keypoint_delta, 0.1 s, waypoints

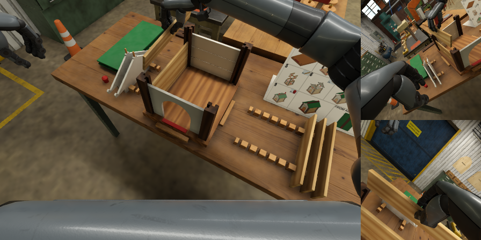R -37 357 566, -23 96 17, -87 -28 41, 3, tips 17 35 123, 24 55 125, 6 55 124, -13 54 121. L -381 305 360, 0 100 0, -42 0 -91, 22, tips 17 -27 124, 25 -66 125, 6 -66 124, -14 -66 121. Base. Head 0 60. Camera 687, 0 87 50, 100 0 0

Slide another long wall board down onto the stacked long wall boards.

R501508499496499503504501499t506540477i498476488m500489494r501493497 L501500500t500500500i500500500m500500500r500501499 B500500500 E500499
